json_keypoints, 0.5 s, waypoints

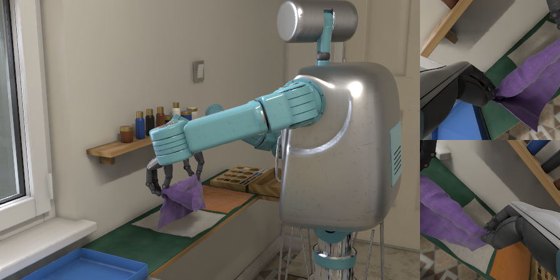R 503 -62 187, -14 0 -99, 99 -1 -14, 0, tips 16 38 123, 22 51 125, 4 54 124. L 505 135 188, -14 0 -99, -99 1 14, 0, tips 16 -48 121, 20 -62 125, 4 -57 123. Base. Camera -333 1407 678, 46 -86 -21, -88 -47 -1
{"right": {"points": [519.6, -62.3, 306.3, 493.0, -62.1, 188.8, 512.8, -62.2, 186.0], "thumb": [16.2, 37.7, 123.5], "index": [22.2, 50.7, 125.3], "middle": [4.4, 53.6, 124.3]}, "left": {"points": [521.9, 134.9, 306.4, 494.8, 134.7, 189.0, 514.6, 134.6, 186.2], "thumb": [16.2, -48.1, 120.8], "index": [20.2, -62.0, 124.8], "middle": [3.7, -57.4, 123.2]}, "base": [0.0, 0.0, 0.000]}

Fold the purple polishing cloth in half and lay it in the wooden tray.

{"right": {"points": [519.7, -63.3, 306.6, 493.1, -63.0, 189.1, 512.9, -63.1, 186.3], "thumb": [18.1, 62.0, 113.0], "index": [19.5, 34.2, 116.8], "middle": [4.8, 46.0, 120.4]}, "left": {"points": [521.8, 134.1, 306.6, 494.6, 134.1, 189.3, 514.7, 133.9, 186.4], "thumb": [18.6, -63.9, 112.7], "index": [20.0, -46.4, 119.1], "middle": [4.4, -54.4, 121.7]}, "base": [-26.2, -137.8, -0.003]}
